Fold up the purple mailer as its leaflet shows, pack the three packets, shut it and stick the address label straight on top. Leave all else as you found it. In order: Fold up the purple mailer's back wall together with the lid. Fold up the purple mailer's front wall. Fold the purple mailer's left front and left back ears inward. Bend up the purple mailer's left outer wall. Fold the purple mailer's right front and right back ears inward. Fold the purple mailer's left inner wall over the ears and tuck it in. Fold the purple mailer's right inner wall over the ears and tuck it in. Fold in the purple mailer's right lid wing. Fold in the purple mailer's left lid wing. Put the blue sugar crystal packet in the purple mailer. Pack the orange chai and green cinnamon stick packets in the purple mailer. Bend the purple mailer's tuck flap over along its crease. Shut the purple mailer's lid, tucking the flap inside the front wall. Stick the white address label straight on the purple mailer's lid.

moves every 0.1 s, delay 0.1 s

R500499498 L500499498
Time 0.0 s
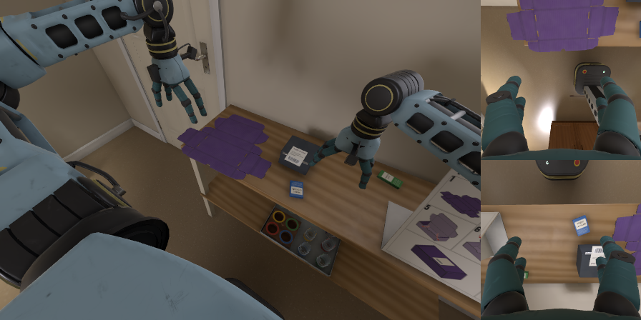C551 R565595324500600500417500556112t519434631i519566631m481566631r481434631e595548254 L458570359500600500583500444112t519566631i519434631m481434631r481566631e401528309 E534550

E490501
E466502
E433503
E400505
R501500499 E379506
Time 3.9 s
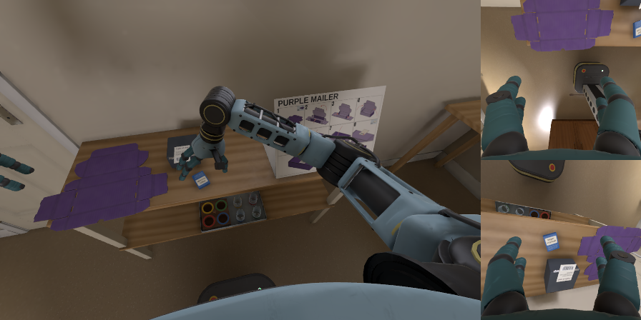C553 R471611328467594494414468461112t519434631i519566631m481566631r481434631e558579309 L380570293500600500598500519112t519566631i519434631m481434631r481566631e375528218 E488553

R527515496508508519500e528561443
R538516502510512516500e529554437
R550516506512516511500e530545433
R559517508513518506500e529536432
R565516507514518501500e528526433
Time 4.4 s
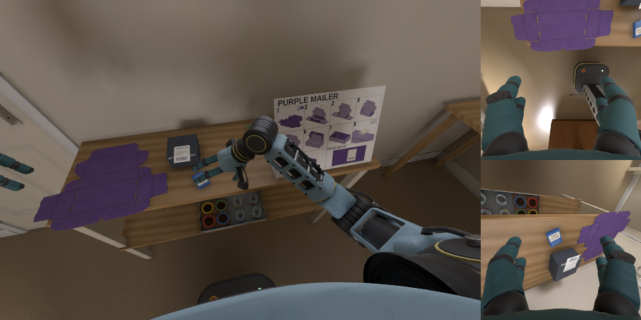C553 R483617328446583511419452467112t519434631i519566631m481566631r481434631e569603286 L380570293500600500598500519112t519566631i519434631m481434631r481566631e375527218 E488553

R567514505513517497500e526518438
R565512502512516494500e523511444
R559509500510514493500e519505452
R549506498509511493500e515502461
R538504498506508493500e511500472
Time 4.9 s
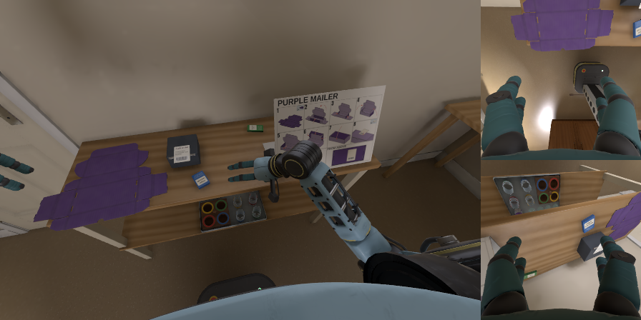C553 R509622331454581537411460478112t519434631i519566631m481566631r481434631e579611261 L380570293500600500598500519112t519566631i519434631m481434631r481566631e375527218 E488553

R525502498504505495500
R513501499502503497500
hold
R501500499
hold
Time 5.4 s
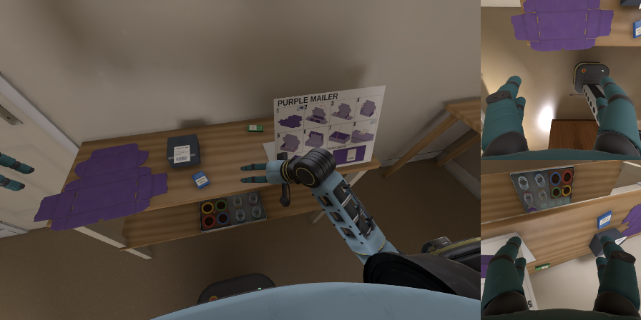C553 R518623331461581544408466482112t519434631i519566631m481566631r481434631e583611253 L380570294500600500598500519112t519566631i519434631m481434631r481566631e375527218 E488553

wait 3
R501499499
hold
hold
L502500500
L506503503502500497500
R501500499 L513509509505500492500
L524517517510500486500e495518500
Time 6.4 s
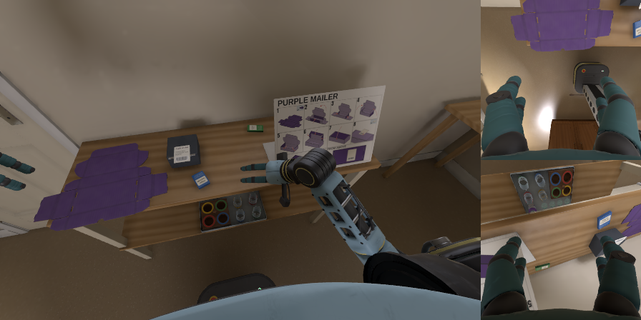C553 R517623330462581543408466482112t519434631i519566631m481566631r481434631e583611253 L380570294501600500598499519112t519566631i519434631m481434631r481566631e375527218 E488553

L536523525514498478500e494524500
L548525533518496471500e493533501
L560522540521493462500e493542502
L569515546523489455500
L575504551525484447500
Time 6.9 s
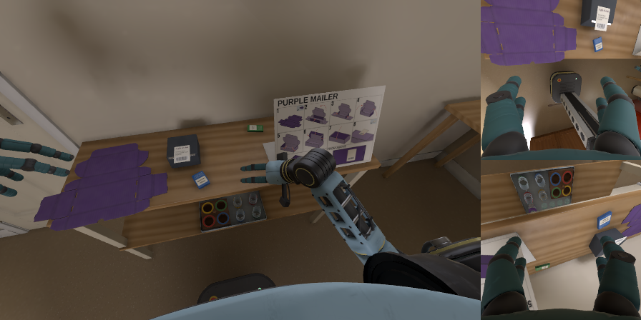C553 R517623330462581543408466482112t519434631i519566631m481566631r481434631e583611253 L393578303526595516594471519112t519566631i519434631m481434631r481566631e372537219 E488553

L573491554524478440500e501567501
L564477556522471434500e507573501
L547468555517465429500e514574501
L526466553510460425500e521577500
L502472548503457422500e528576499
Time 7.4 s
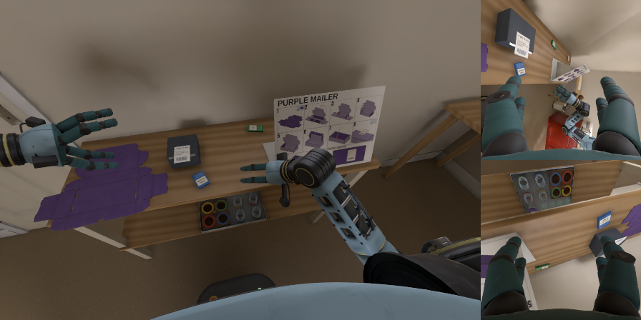C553 R518623330462581543408466482112t519434631i519566631m481566631r481434631e583611253 L424574327574534558529406518112t519566631i519434631m481434631r481566631e373562219 E488553

L482485542495455422500
L467503533487454426500
L461525523479456431500e538554499
L466548512471460436500e537546500
L480569500464465441500e538542501
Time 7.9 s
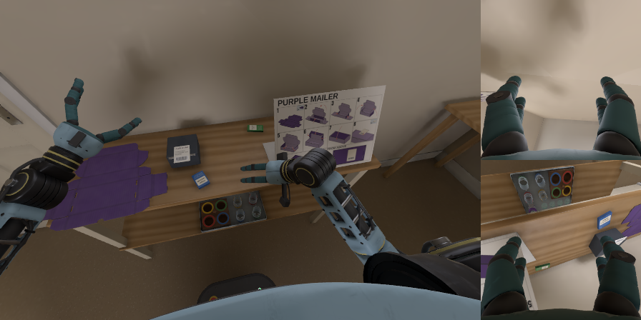C553 R517623330462581543408466482112t519434631i519566631m481566631r481434631e583611253 L417567345527481594425435508112t519566631i519434631m481434631r481566631e385588219 E488553

L500583489458472446500e537536502
L521587477455479452500e536532503
L539585466454487458500e535527503
L551575458455494464500e532523503
L558562453457500469500e530519503
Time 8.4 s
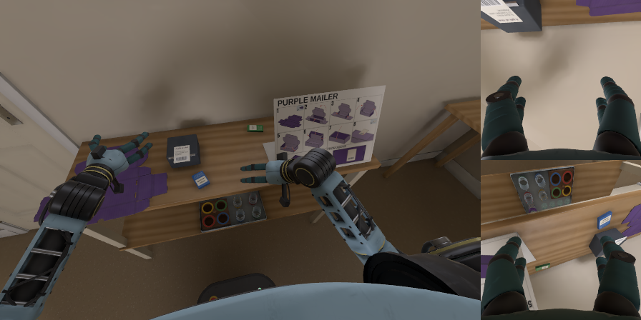C553 R517623330462581543408466482112t519434631i519566631m481566631r481434631e583611253 L414596343490526596401498490112t519566631i519434631m481434631r481566631e400603219 E488553

L558547452462503474500e526515504
L554534454467506479500e523512504
L546523460473507484500e518510504
L535515467480507489500e514507504
L524509477486505493500e509505504
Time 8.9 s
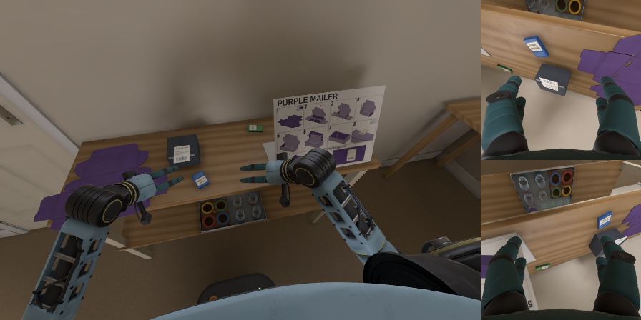C553 R517623330461581543408466482112t519434631i519566631m481566631r481434631e582611253 L437620322512575565406530482112t519566631i519434631m481434631r481566631e410610219 E488553

L513504486492503496500e505503503
L506501494e502501503
hold
hold
hold
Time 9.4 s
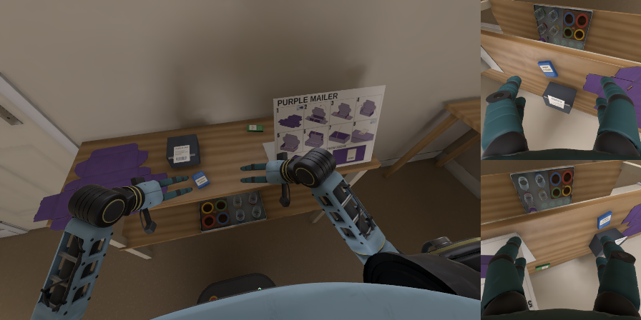C553 R517623330461581543408466482112t519434631i519566631m481566631r481434631e582611253 L444623316519581555408534482112t519566631i519434631m481434631r481566631e413611220 E488553

hold
hold
L500499498
hold
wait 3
B501503500
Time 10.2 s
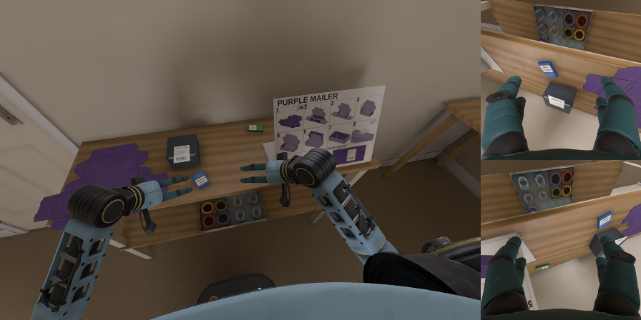C553 R517623330461581543408466482112t519434631i519566631m481566631r481434631e582611253 L444623316519581555408534482112t519566631i519434631m481434631r481566631e412611220 E488553

B502510500
B503520500
B505530501
B507539501
B508547501
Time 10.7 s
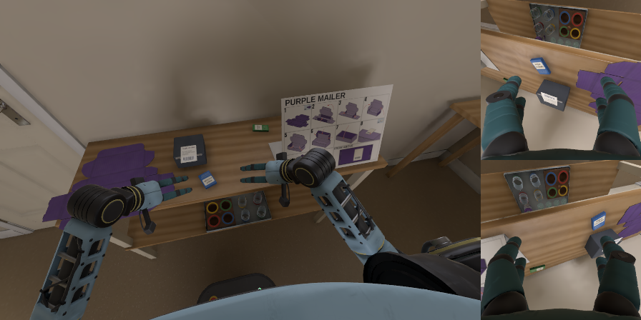C553 R517623330461581543408466482112t519434631i519566631m481566631r481434631e583611253 L443622316519581555408534482112t519566631i519434631m481434631r481566631e413611220 E488553

B509554501
B510559502
B511564502
B511567502
B511569501
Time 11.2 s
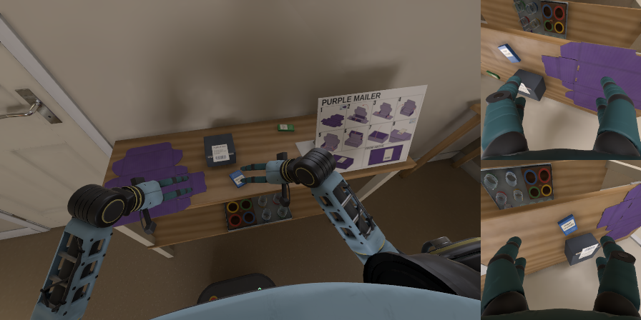C553 R517623330461581543408466482112t519434631i519566631m481566631r481434631e586611253 L443623316519581555408534482112t519566631i519434631m481434631r481566631e416611220 E488553

B511569502
B512568502
B512566502
B511562501
B509557501
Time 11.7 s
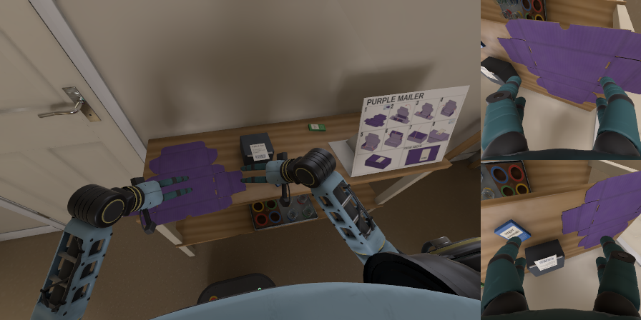C553 R518623330462581543408466482112t519434631i519566631m481566631r481434631e586611253 L444623316520581555408534482112t519566631i519434631m481434631r481566631e416611220 E489553

B508551501
B507543501
B506535501
B505526501
B503516500
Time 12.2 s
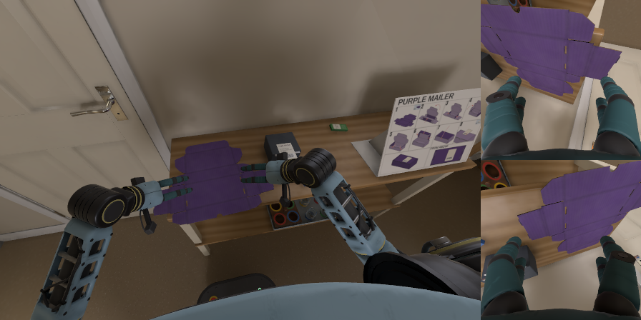C553 R518623330462581543408466482112t519434631i519566631m481566631r481434631e585611253 L444623316520581555408534482112t519566631i519434631m481434631r481566631e415611220 E489553

hold
hold
hold
hold
hold
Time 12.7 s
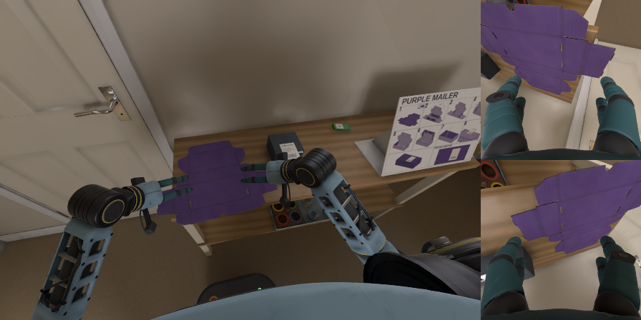C553 R517623330461581543408466482112t519434631i519566631m481566631r481434631e582611253 L443622316519581555408534482112t519566631i519434631m481434631r481566631e412611220 E488553

hold
hold
L501499499
hold
hold
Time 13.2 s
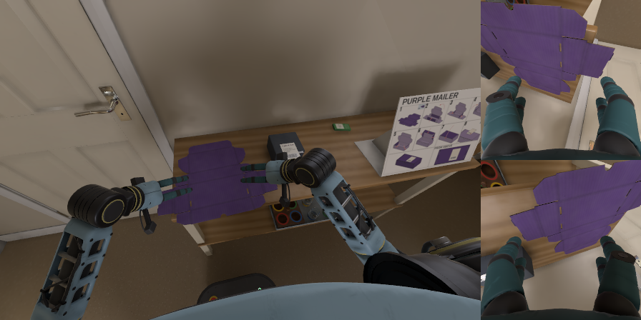C553 R517623330461581543408466482112t519434631i519566631m481566631r481434631e582611253 L444623316519581555408534482112t519566631i519434631m481434631r481566631e412611220 E488553

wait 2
Lt500505498i500495498m500495498r500505498
Lt500514493i500486493m500486493r500514493
Lt500523486i500477486m500477486r500523486
Lt500523484i500476484m500476484r500524484
Li500483487m500483487r500517487
